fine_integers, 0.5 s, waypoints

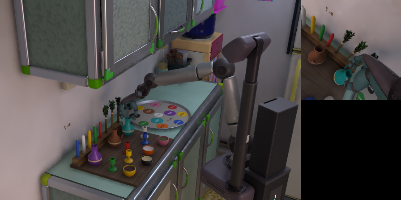R 549 291 114, 0 0 -100, 82 57 0, 47, tips 15 16 124, 24 78 125, 7 78 125, -10 40 66, -21 39 60. Base. Camera -867 1236 976, 72 -55 -41, -60 -80 3
54853,29052,11360,-14487,-27827,-7,4716,1498,1577,12400,2359,7791,12523,664,7795,12500,-991,4029,6642,-2131,3895,6011,0,0,0

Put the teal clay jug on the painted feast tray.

54792,29030,9411,-14569,-27796,-9,2878,1501,2616,12412,2367,6545,12540,666,6556,12520,-1004,3985,6601,-2104,3894,6019,-37,-1,1
